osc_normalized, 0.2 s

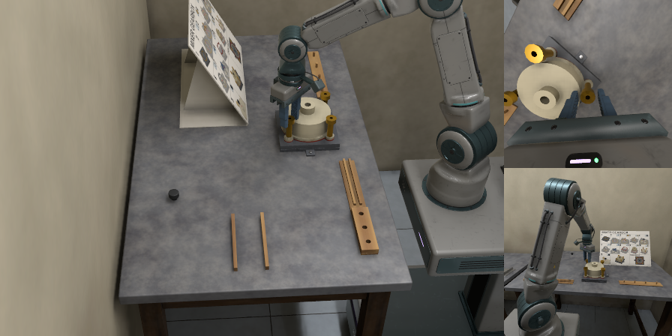R 485 -139 93, 0 0 -100, 68 73 0, 36. Base. Camera 657 1277 1161, -4 -75 -66, -100 5 0

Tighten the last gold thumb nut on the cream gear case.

[0.000, 0.000, 0.000, 0.000, 0.000, -0.031, 0.34, 0.000, 0.000, 0.000]
